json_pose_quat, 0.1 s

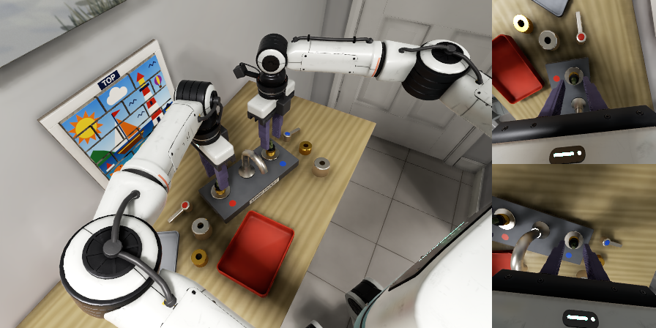R 574 -17 94, 0 0 -100, 30 -95 0, 43. L 546 171 94, 0 0 -100, 99 14 0, 43. Base. Camera 174 281 660, 52 -28 -81, -54 -84 -6
{"right": {"position": [0.574, -0.017, 0.094], "rotation": [0.002, -0.988, -0.153, 0.001], "gripper": 0.043}, "left": {"position": [0.546, 0.171, 0.094], "rotation": [0.000, -0.657, -0.754, -0.002], "gripper": 0.043}, "base": [0.000, 0.000, 0.000]}

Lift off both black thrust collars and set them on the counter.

{"right": {"position": [0.574, -0.017, 0.074], "rotation": [0.001, -0.988, -0.153, 0.000]}, "left": {"position": [0.546, 0.171, 0.074], "rotation": [0.001, -0.658, -0.753, -0.001]}}
